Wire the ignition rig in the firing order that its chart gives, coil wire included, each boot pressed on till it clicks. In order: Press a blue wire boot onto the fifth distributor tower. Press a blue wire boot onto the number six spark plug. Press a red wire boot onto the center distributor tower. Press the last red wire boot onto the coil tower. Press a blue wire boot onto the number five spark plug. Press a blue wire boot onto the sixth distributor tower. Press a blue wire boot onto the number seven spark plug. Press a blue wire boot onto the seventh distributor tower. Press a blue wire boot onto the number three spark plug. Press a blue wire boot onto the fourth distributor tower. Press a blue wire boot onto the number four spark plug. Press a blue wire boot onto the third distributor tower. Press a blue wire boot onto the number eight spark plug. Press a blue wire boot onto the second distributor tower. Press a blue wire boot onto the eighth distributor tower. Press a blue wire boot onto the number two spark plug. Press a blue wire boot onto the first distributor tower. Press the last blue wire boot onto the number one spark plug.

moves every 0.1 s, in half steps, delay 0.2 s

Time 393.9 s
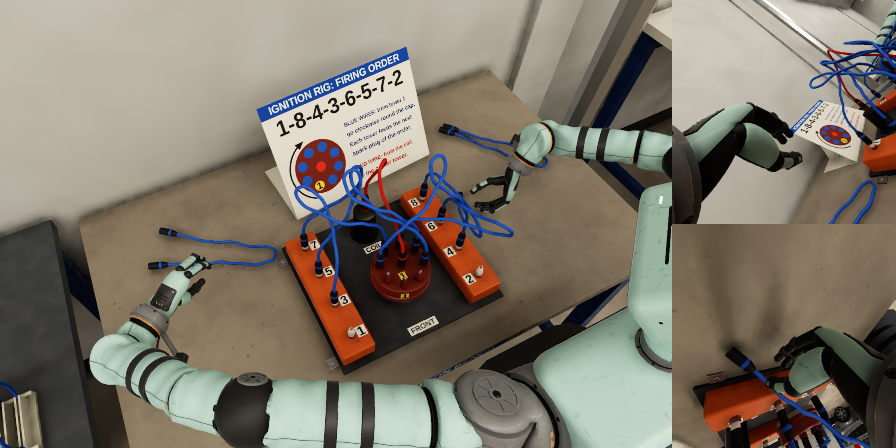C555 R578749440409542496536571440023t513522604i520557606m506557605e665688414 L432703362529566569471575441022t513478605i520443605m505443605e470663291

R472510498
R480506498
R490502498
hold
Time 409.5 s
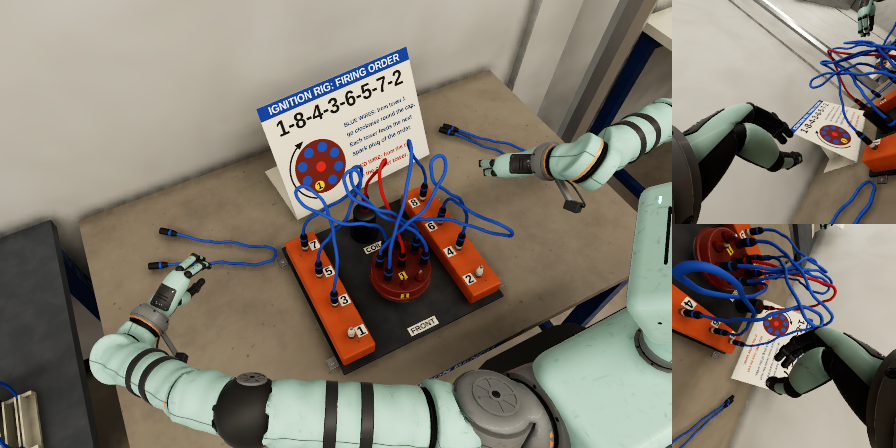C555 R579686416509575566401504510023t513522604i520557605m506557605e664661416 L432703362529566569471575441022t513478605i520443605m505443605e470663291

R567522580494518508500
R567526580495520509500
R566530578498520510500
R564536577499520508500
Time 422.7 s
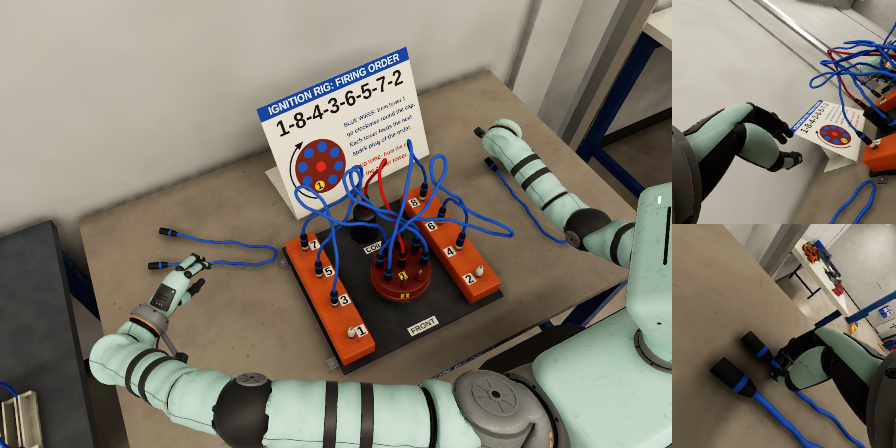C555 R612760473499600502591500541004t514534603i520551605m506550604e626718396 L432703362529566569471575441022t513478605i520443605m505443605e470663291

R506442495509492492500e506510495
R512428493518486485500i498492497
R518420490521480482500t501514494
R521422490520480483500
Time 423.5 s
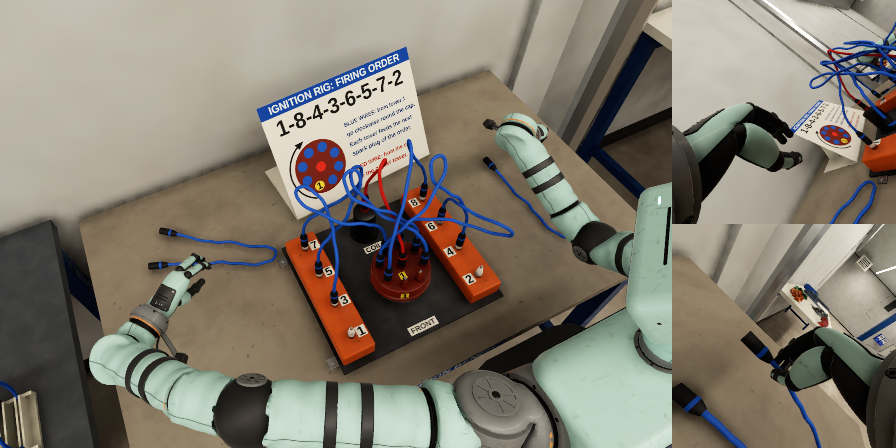C555 R616738472511597520582480553004t513534603i519551605m505550605e631725392 L432703362529566569471575441022t513478605i520443605m505443605e470663291

hold
hold
R516458494509492492500
R526420491518482485500e539508503
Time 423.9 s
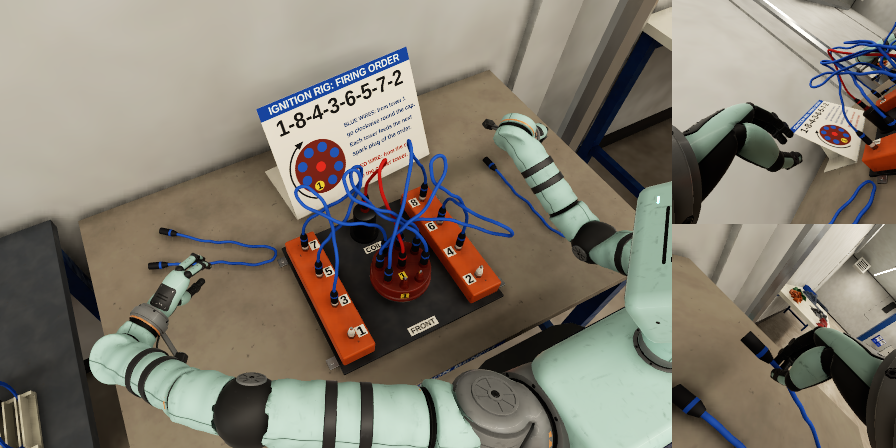C555 R616738472512597520582479553004t513534603i519551605m505550605e631725392 L432703362529566569471575441022t513478605i520443605m505443605e470663291

R531408490520478483500e550506510
R530410493520478483500e551500514
R529412494520476483500e554494517
R529412494519476482500e557488518
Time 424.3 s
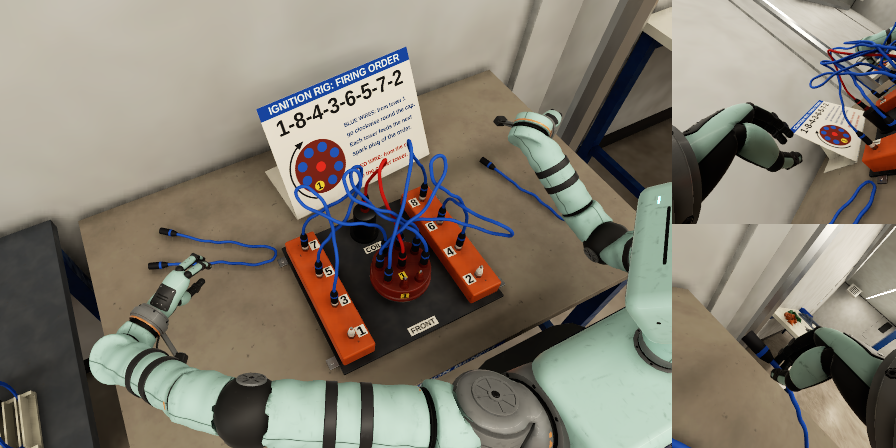C555 R621719471519591536570461560004t513534603i519551605m505550605e641727393 L432703362529566569471575441022t513478605i520443605m505443605e470663291

R529414494519476482500e558484519
R526414494517474483500e561478522
R523416494517474483500e561472522
R523418494517474483500e562468521
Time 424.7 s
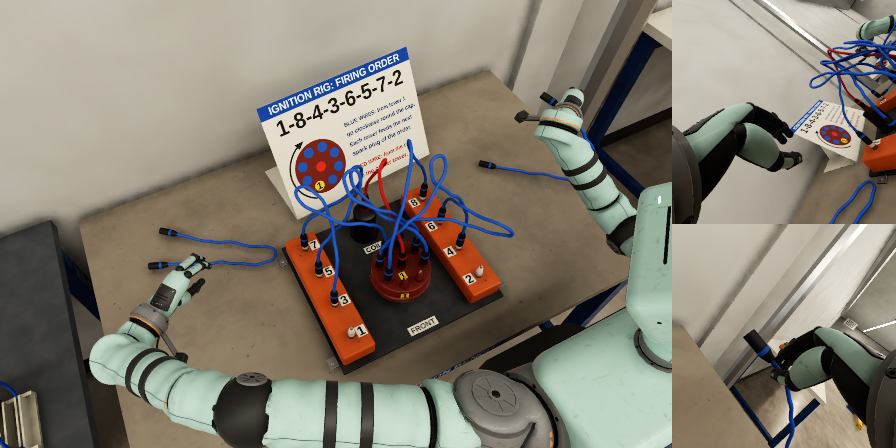C555 R627700470522582553551444566004t513534603i519550605m505550605e654723397 L432703362529566569471575441022t513478605i520443605m505443605e470663291

R520420493516472482500e564462520
R519422495514472483500e564458517
R515424493514472483500e564454514
R512428493514472483500e564452511
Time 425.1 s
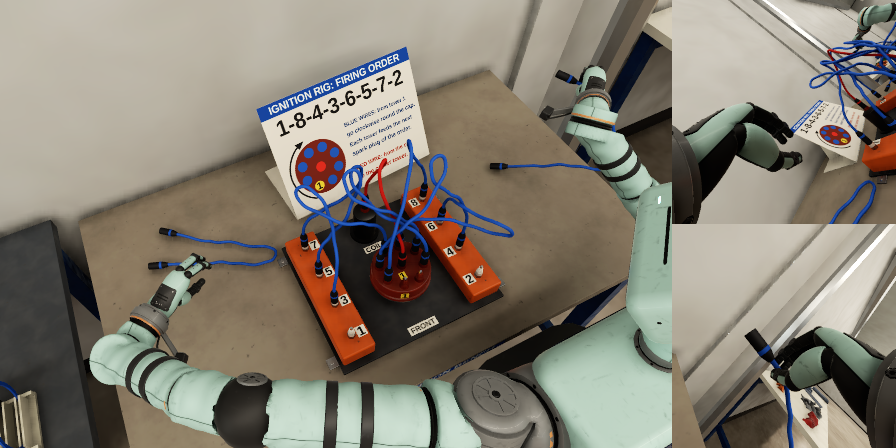C555 R631682469520572567528431566004t513534603i519551605m505549605e668715401 L432703362529566569471575441022t513478605i520443605m505443605e470663291

R508430491513470481500e562450508
R504434489512470480500e559448502
R501438489510470481500e554448499
R497442487510472481500e550448497
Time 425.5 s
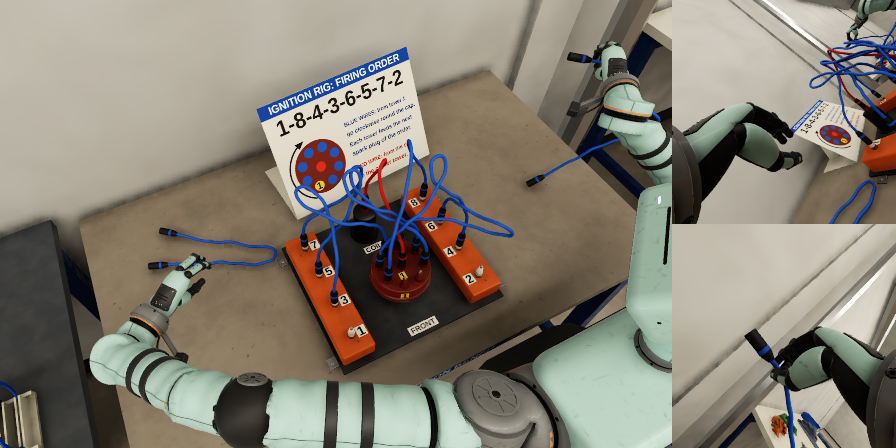C555 R632667468514562577503422563004t514534603i519551605m505549605e681705403 L432703363529566569471575441022t513478605i520443605m505443605e470663291

R491448484509472479500
R487450482509470479500
R482456479508472478500
R477462475509472477500
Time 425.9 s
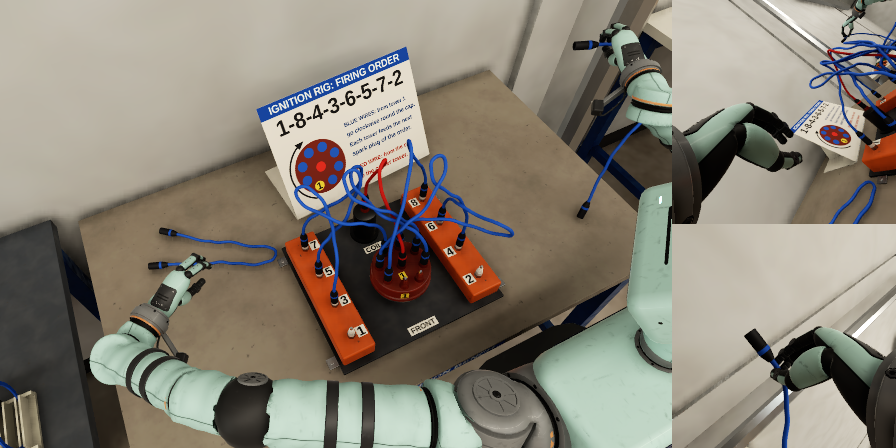C555 R629655465506555583477419555004t514534603i519551605m505549605e691693402 L432703362529566569471575441022t513478605i520443605m505443605e470663291

R468468472508472475500
R465474467508474475500
R459482464507476474500
R452488459507476474500
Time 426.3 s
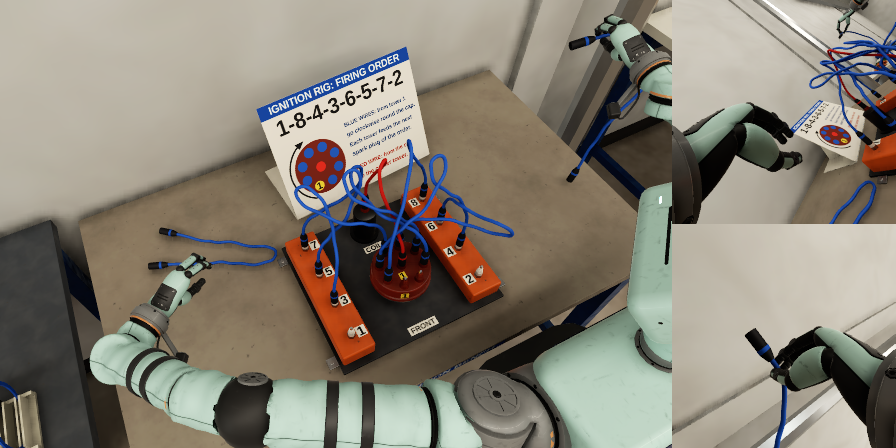C555 R622649459498549587452423543004t514534603i519551605m505549605e695685402 L432703363529566569471575441022t513478605i520443605m505443605e470663291

R447496453508476472500
R443502448508478472500
R438510445508480472500
R431516440508480472500
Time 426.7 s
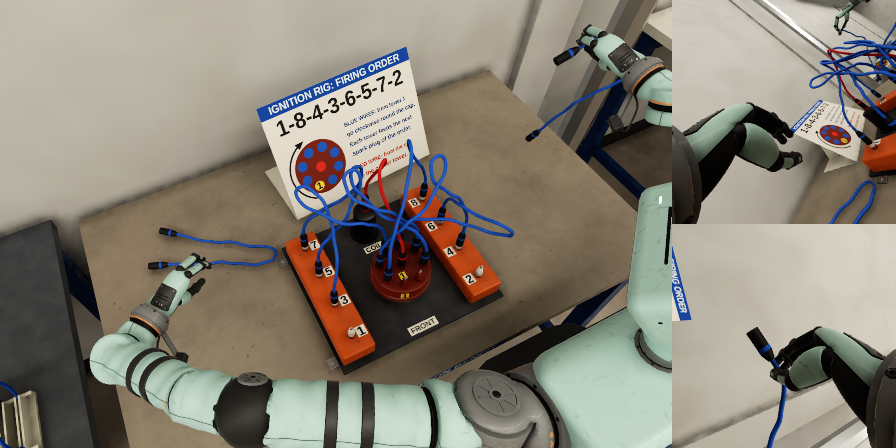C555 R608648448493545589429435527004t514534603i519551605m505549605e693679404 L432703363529566569471575441022t513478605i520443605m505443605e470663291

R430522436508482472500
R431528433509484474500
R431532433511486475500
R431536433511488475500
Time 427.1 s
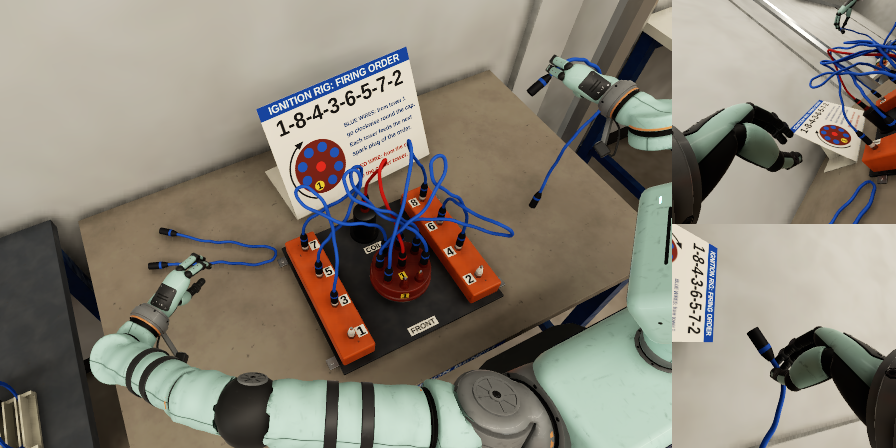C555 R594653436491540591415449514004t514534603i519551605m505549604e682678410 L432703363529566569471575441022t513478605i520443605m505443605e470663291

R432538432510488478500
R434542430512490480500
R437544431512490480500
R437546431512490480500
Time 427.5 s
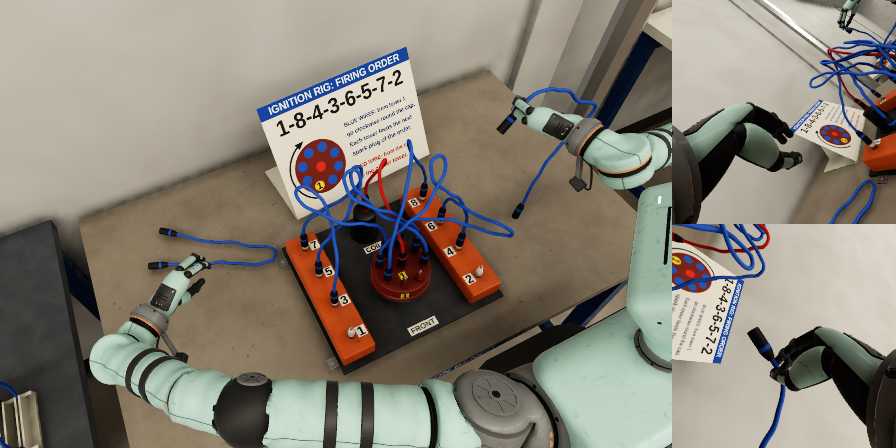C555 R578662421490533594407463503004t514534603i519552605m505549604e662681416 L432703363529566569471575441022t513478605i520443605m505443605e470663291

R438548432511492483500
R439550431511492483500e404526489
R441552430513492484500e409524482
R442554431513494484500e414528475
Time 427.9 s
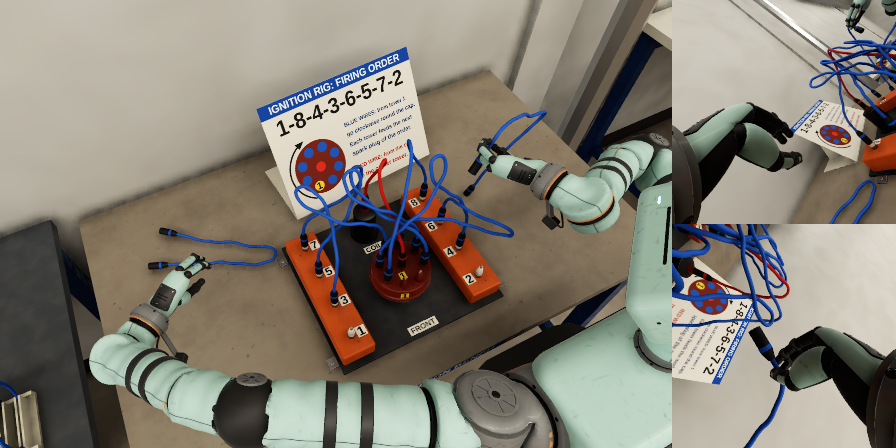C555 R563673406488526596403477494004t514534603i519551605m505549604e641687415 L432703363529566569471575441022t513478605i520443605m505443605e470663291

R443556433514494486500
R446558433514492486500
R450560435514492486500
R454560439514492486500e443514467
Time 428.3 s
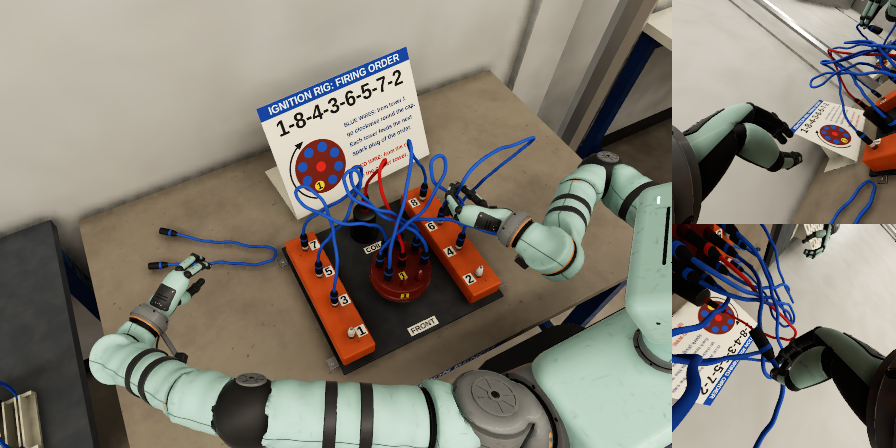C555 R550686392486516598401489488004t514534603i519552605m505549604e622694408 L432703362529566569471575441022t513478605i520443605m505443605e470663291

R461558447514494488500e452506470
R467556455514494488500
R477552467512494490500
R486546478511494491500
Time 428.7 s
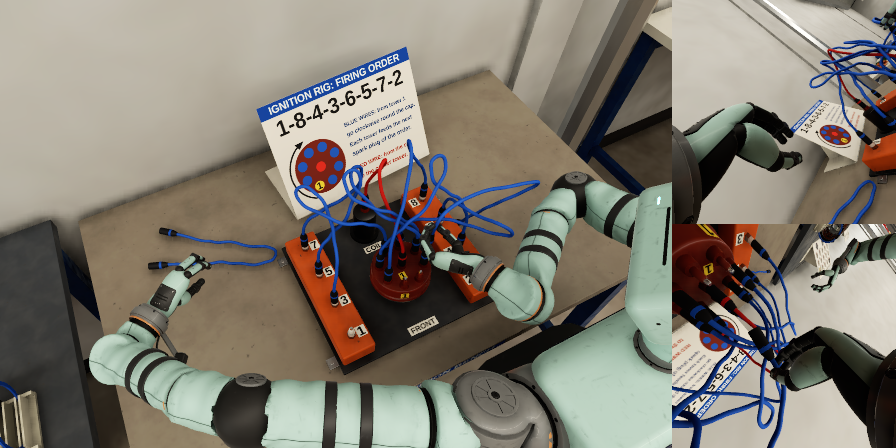C555 R540699380483506598401500483004t514534603i519552605m505548604e611698401 L432703362529566569471575441022t513478605i520443605m505443605e470662291

R494538487506496495500
R499530496
R502516499500498500500
hold
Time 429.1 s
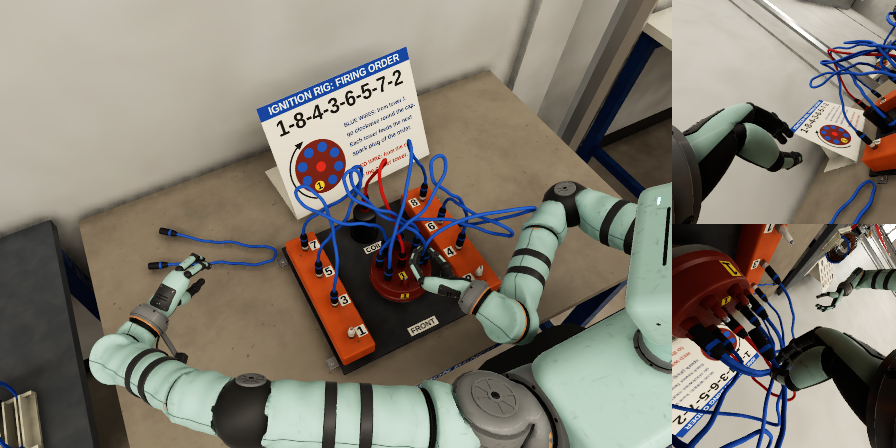C555 R538709377481502598402505481004t514534603i519552605m505548604e609700398 L432703362529566569471575441022t513478605i520443605m505443605e470662291

hold
hold
R506500500505500488500
R507502499510500478500e491484502
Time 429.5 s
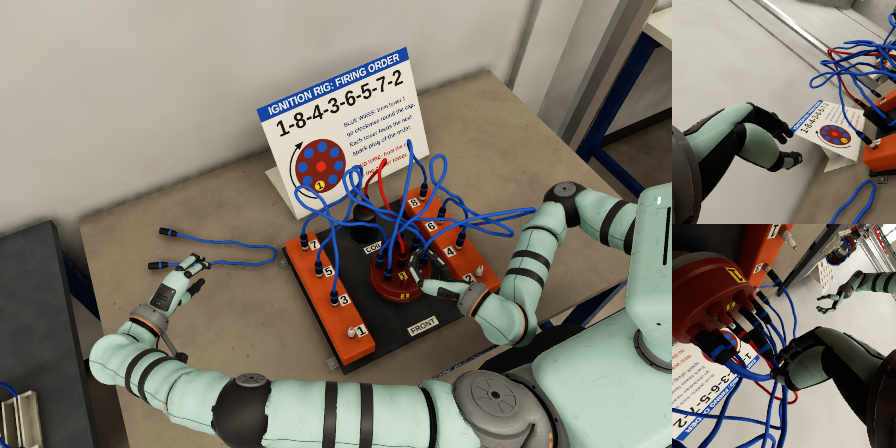C555 R538709377480502598402505480004t514534603i519552605m505548604e609700398 L432703362529566569471575441022t513478605i520443605m505443605e470663291

R507502499513500476500
R506502500512500477500
R506500500507500486500
R504498499
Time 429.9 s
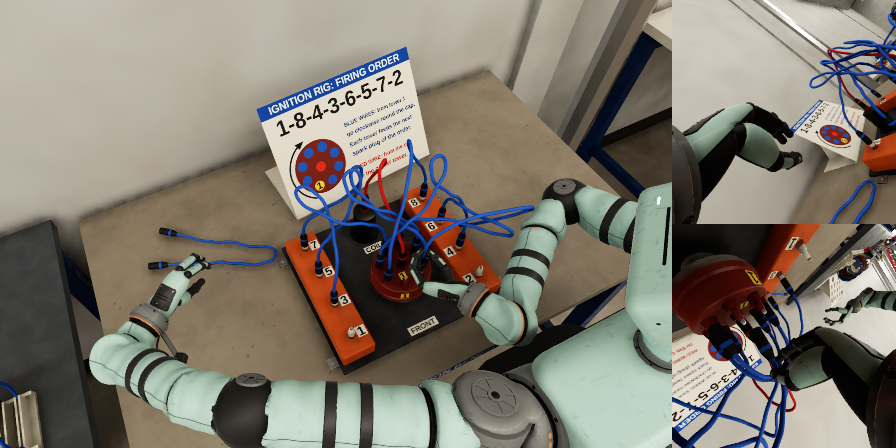C555 R538710377480496598405523482004t515534603i519552605m505548604e608697399 L432703362529566569471575441022t513478605i520443605m505443605e470663291

hold
hold
R503498500
R503502500t500513495
R503504500
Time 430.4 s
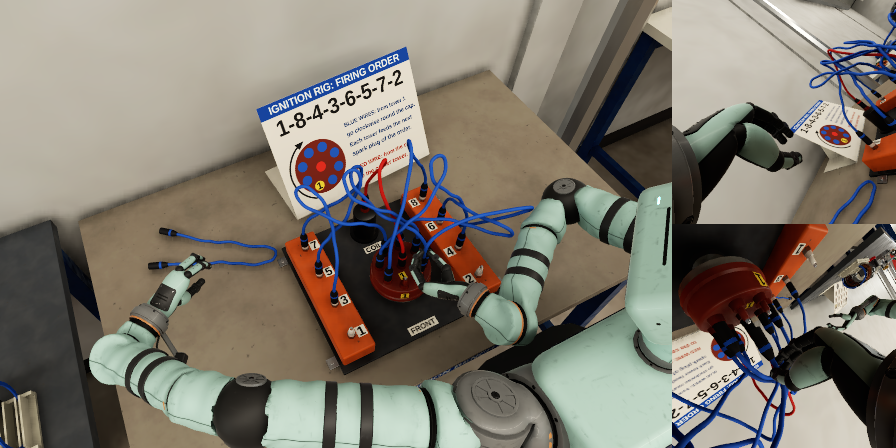C555 R539711377480496598405525482004t515534603i519552605m505548604e608697399 L432703362529566569471575441022t513478605i520443605m505443605e470663291

R504506499
R503508497
R503508497
R502508499
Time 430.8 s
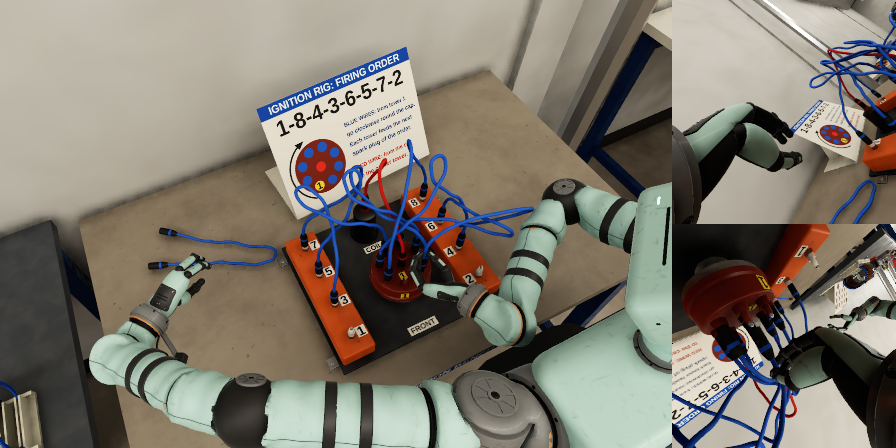C555 R539713377480496598405525482004t515534603i519552605m505548604e608698398 L432703362529566569471575441022t513478605i520443605m505443605e470663291

R502508499502500499500
R500508497
R500508497503500500500
R500508497503500500500
